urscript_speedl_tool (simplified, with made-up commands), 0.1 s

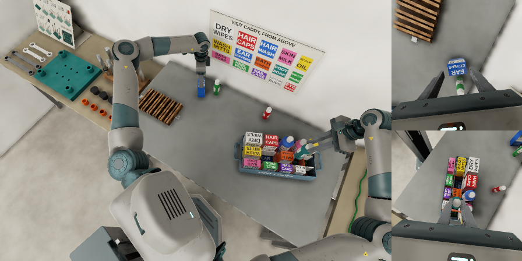R 454 838 320, -35 94 5, 14 0 99, 25. L 3 957 775, 0 100 0, 4 0 100, 80. Base. Camera 1890, -3 90 43, 100 3 0

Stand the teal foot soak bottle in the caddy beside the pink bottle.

right: speedl(in_tool([-0.071, 0.006, 0.099, 0.00, 0.00, 0.00]), a=5)
right: rq_move(211)
left: speedl(in_tool([0.000, 0.000, 0.000, 0.00, 0.00, 0.00]), a=5)
left: rq_move(96)
set_base([0.000, 0.000, 0.00])
